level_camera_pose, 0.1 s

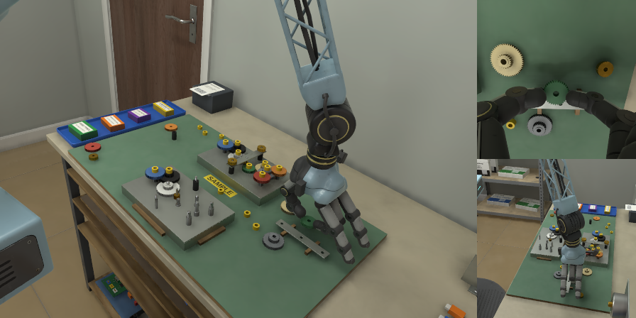R 218 545 617, 9 99 9, 68 0 -73, 25, tips 0 -26 158, 30 122 159, 0 23 160, -30 124 157. Camera 596, 5 54 84, 99 -10 0
R555636404509599509568500427025t500500500i500500500m500500500r500500500

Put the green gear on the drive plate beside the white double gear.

R546634405507599509580500439011t500506498m500491496
